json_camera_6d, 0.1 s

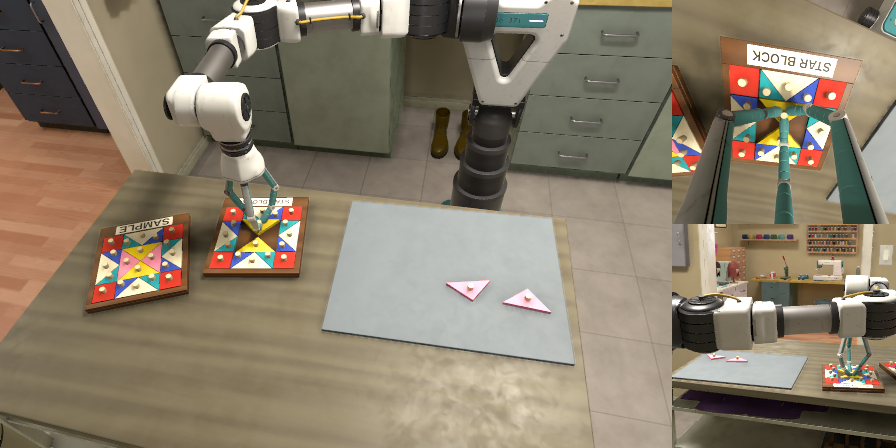R -167 -5 1005, 7 67 74, 91 26 -32, 7, tips 0 -10 199, 9 5 199, -9 5 199. Base. Camera 758, -7 -67 -73
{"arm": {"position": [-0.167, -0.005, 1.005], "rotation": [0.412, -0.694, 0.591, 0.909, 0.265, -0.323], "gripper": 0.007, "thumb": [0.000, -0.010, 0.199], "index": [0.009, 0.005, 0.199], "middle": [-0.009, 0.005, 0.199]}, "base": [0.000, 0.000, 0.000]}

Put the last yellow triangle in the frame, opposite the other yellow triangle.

{"arm": {"position": [-0.167, -0.003, 1.008], "rotation": [0.412, -0.693, 0.591, 0.909, 0.265, -0.323], "gripper": 0.000, "thumb": [0.000, -0.005, 0.197], "index": [0.001, 0.001, 0.196], "middle": [-0.001, 0.001, 0.196]}, "base": [0.000, 0.000, 0.000]}
